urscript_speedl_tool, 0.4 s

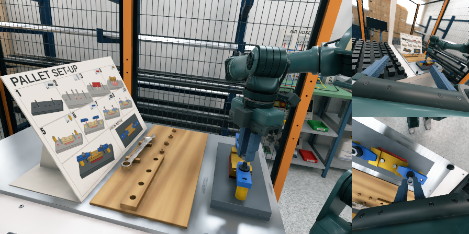R 184 254 450, 0 100 0, 44 0 -90, 16. L 370 89 -32, -72 7 70, 70 -3 72, 110. Base. Camera 376, 3 37 93, 100 -8 0

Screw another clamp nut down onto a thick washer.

speedl(in_tool([0.002, 0.003, 0.021, 0.00, 0.00, -0.02]), a=5) # right
rq_move(234) # right
speedl(in_tool([0.000, 0.000, 0.000, 0.00, 0.00, 0.00]), a=5) # left
rq_move(0) # left
set_base([0.000, 0.000, 0.000])
